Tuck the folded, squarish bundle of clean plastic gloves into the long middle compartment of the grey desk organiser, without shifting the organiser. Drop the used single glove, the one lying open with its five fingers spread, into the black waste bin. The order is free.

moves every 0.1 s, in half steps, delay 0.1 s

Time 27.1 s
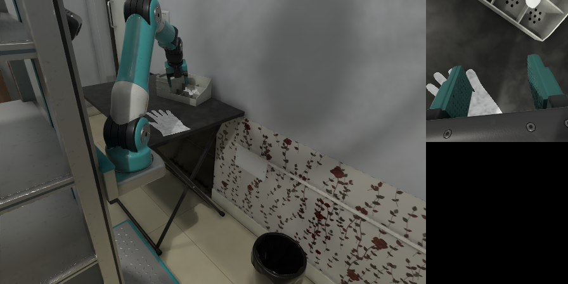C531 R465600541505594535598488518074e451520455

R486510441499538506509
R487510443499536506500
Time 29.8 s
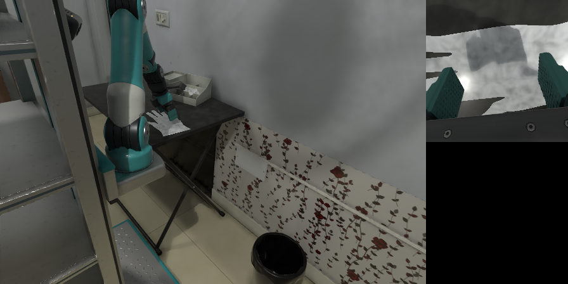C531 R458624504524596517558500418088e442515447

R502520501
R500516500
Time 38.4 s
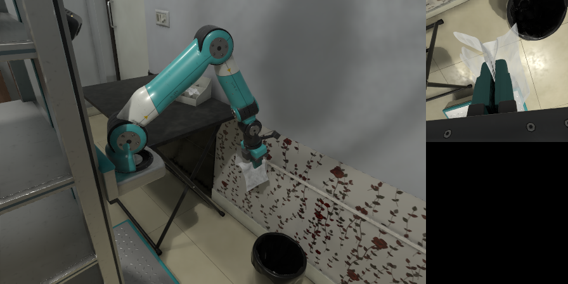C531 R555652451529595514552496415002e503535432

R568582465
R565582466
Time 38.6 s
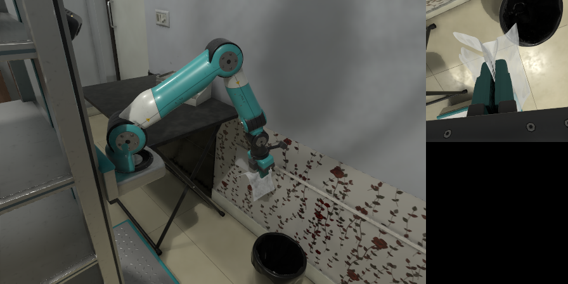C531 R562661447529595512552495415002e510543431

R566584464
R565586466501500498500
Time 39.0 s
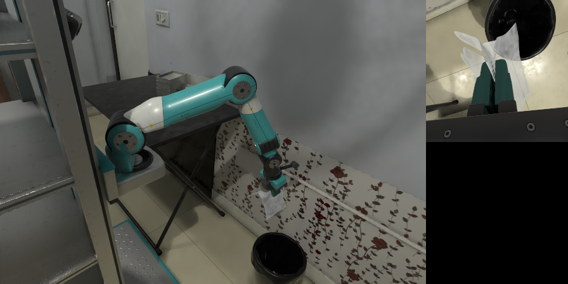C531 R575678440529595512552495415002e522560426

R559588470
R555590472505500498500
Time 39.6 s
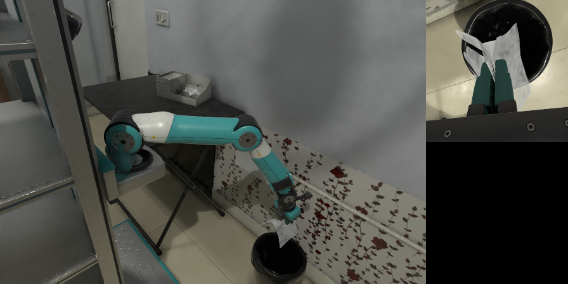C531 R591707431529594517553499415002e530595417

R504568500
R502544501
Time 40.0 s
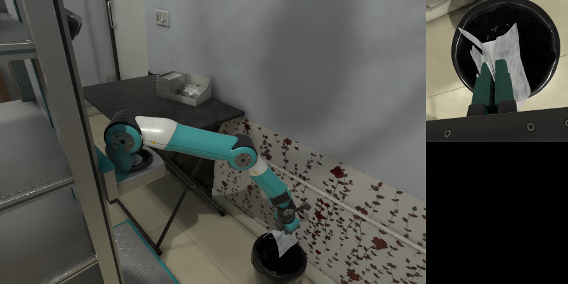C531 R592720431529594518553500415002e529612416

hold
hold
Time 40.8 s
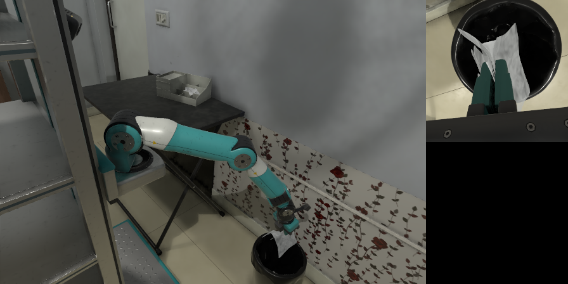C531 R592720431529594518553500415002e529613416

R500536500e498538499
R502546501e496550498
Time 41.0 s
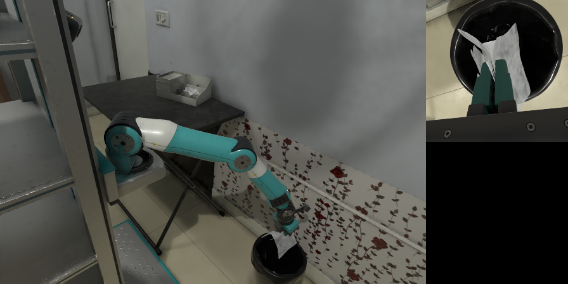C531 R592722431529594518553500415002e529615416

R500550500e498552499
R500544500e500544500
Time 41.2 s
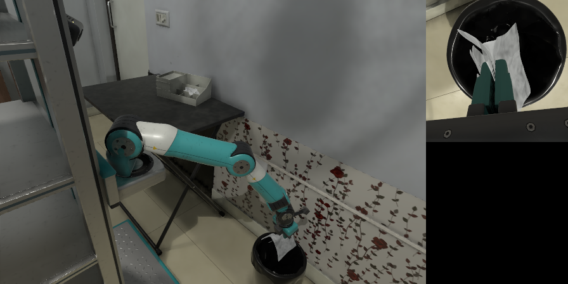C531 R592727431529594518553500415002e528620416

R500538500e502538501
R500540500e500540500
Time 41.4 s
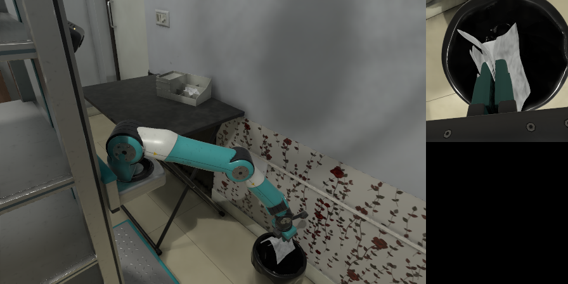C531 R592732431529594518553500415002e528625416

R500540500e500542500
R500538500e500540500
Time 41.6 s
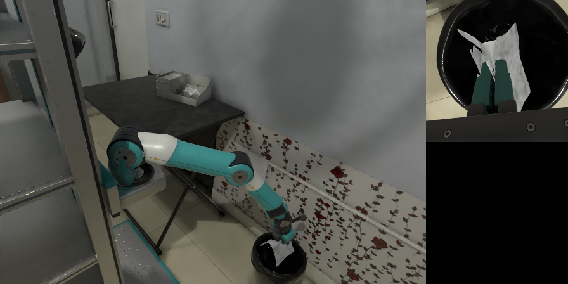C531 R592736431529594518553500415002e528629416

R500536500e500536500
R500534500e501534498
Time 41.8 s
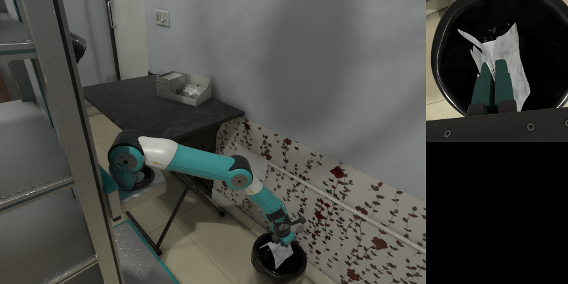C531 R592740431529594518553500415002e528633416

R500536500e500536500
R500536500e500538500
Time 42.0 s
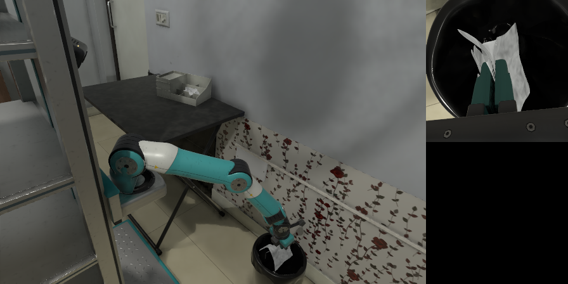C531 R592743431529594518553500415002e528637416

R500534500e500534500
R500528500e503526499
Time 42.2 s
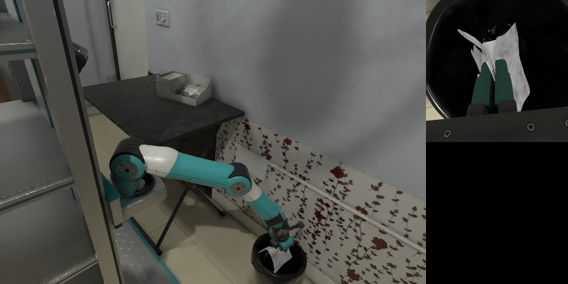C531 R592747431529594518553500415002e528640416

R500518500e504514500
hold
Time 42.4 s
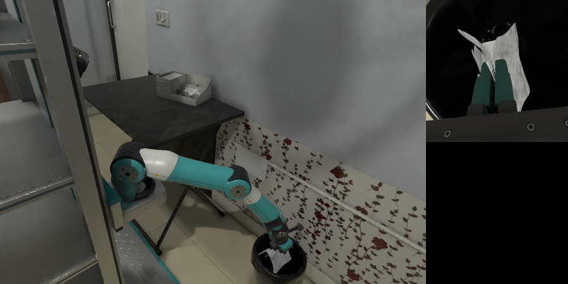C531 R592751431529594518553500415002e528644416

hold
hold
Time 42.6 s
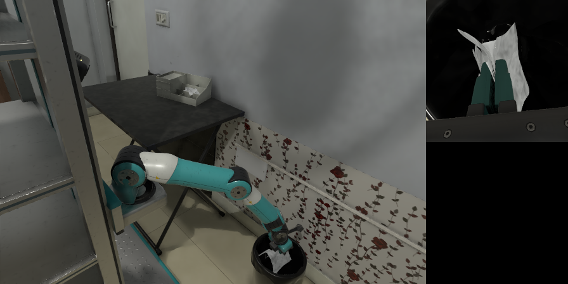C531 R592751431529594518553500415002e529644416

hold
hold
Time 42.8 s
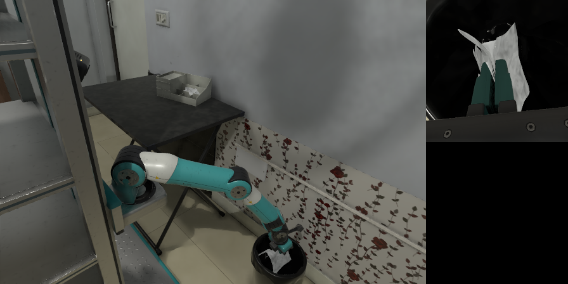C531 R592751431529594518553500415002e529644416

hold
R500500500500500500540
R500500500500500500540
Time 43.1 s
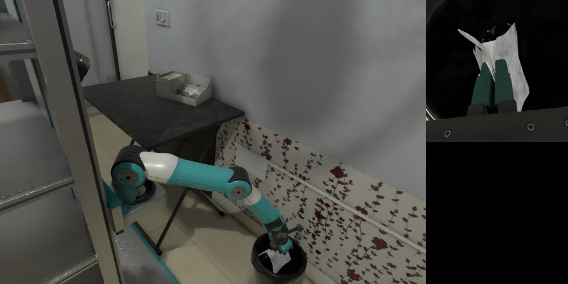C531 R592751431529594518553500415004e529644416

R500500500500500500540
R500500500500500500534
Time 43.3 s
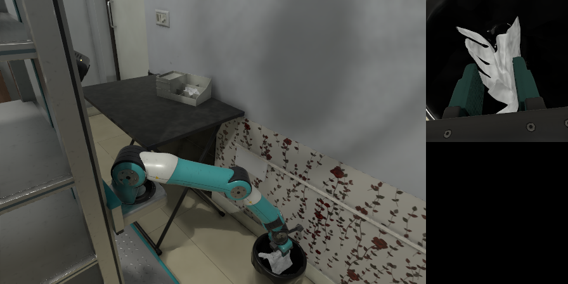C531 R592751431529594518553500415047e529644416

hold
hold
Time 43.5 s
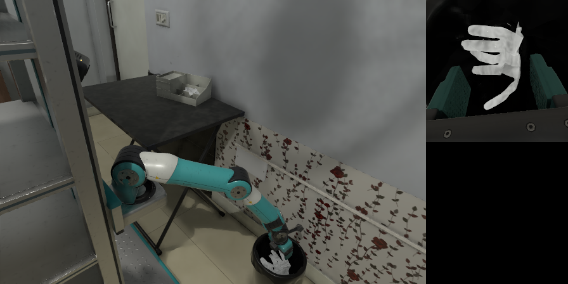C531 R592751431529594518553500415071e529644416

hold
R500490500
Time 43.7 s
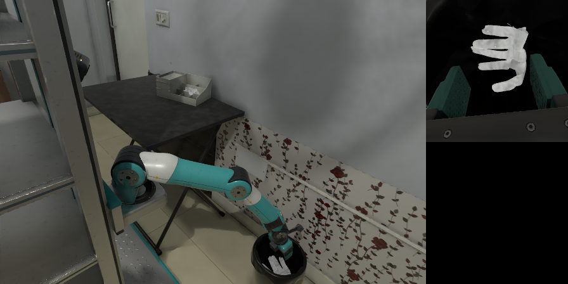C531 R592751431529594518553500415071e529644416

R500474500
R500454500
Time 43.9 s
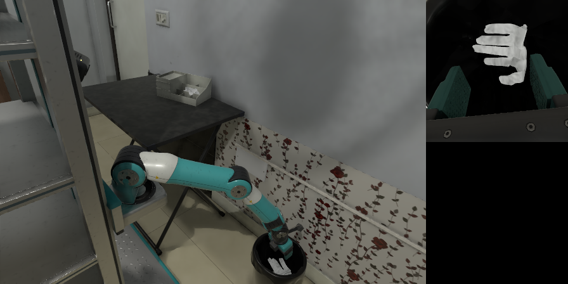C531 R592750431529594518553500415071e529643416

R500438500499500502500
R500424500
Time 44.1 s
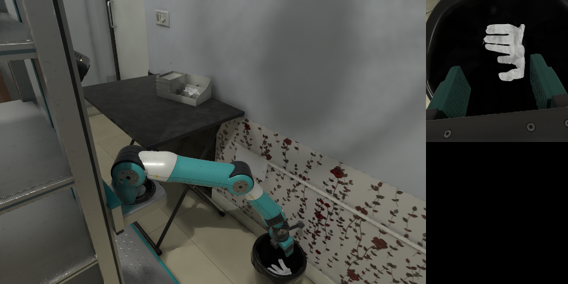C531 R592745431529594518553500415071e530638416

R500412500
R500414500501500503500
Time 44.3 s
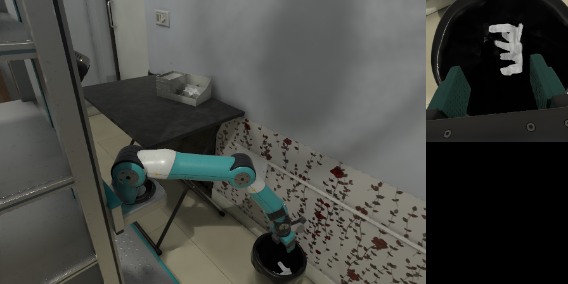C531 R592736431529594518553500415071e530630416

R500424500
R500442500
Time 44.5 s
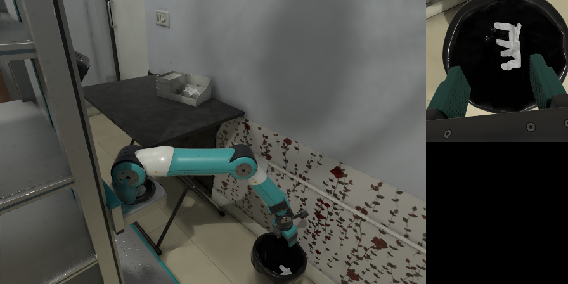C531 R592728431528594518553500415071e530621416

R500458500499500502500
R500476500
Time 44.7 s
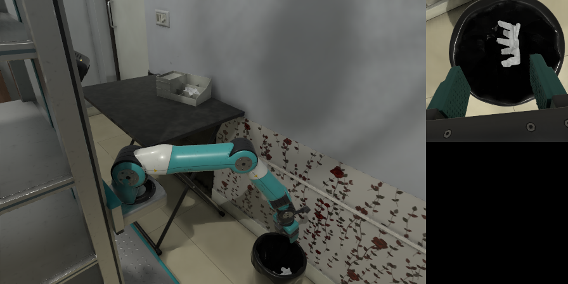C531 R592722431528594518553500415071e530615416

R500490500
hold
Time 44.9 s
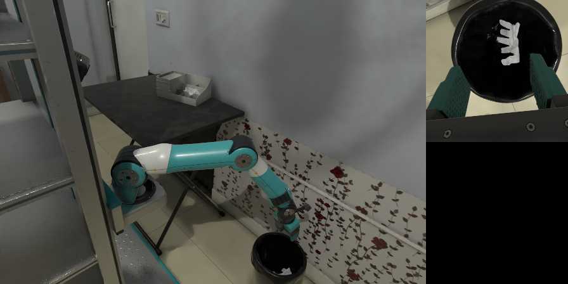C531 R592720431527595518553500415071e529613416

hold
hold
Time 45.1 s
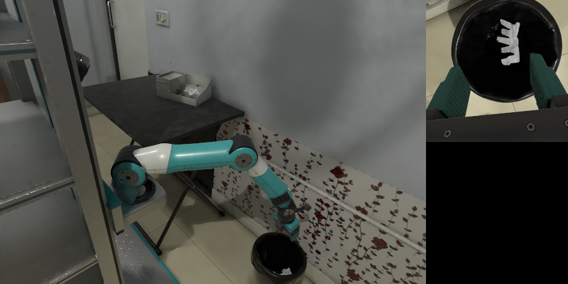C531 R592720431527595518553500415071e529612416

hold
hold
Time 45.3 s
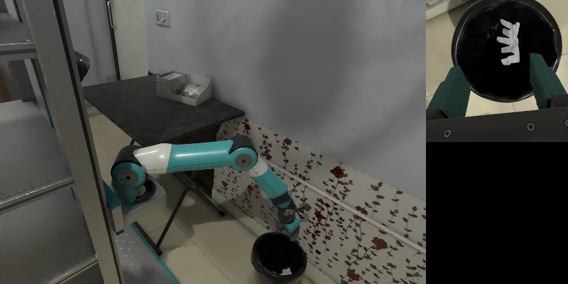C531 R592720431527595518553500415071e529612416

hold
hold
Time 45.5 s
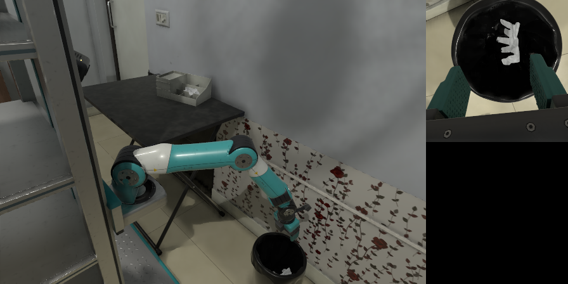C531 R592720431527595518553500415071e529612416

hold
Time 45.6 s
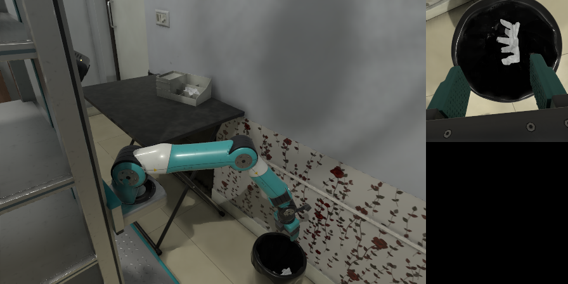C531 R592720431527595518553500415071e529612416

hold
hold
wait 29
done
